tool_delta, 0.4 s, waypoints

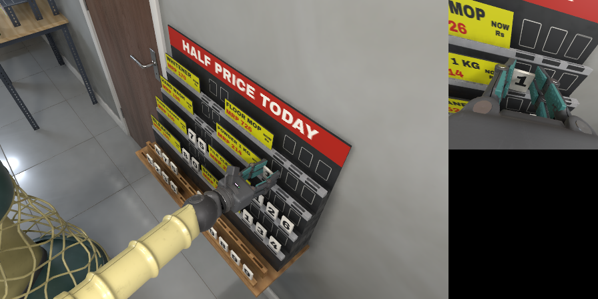R 111 676 514, 75 18 63, 63 7 -77, 39. Base. Camera 989, 0 74 67, 100 1 0

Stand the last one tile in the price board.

R495499506499489496491
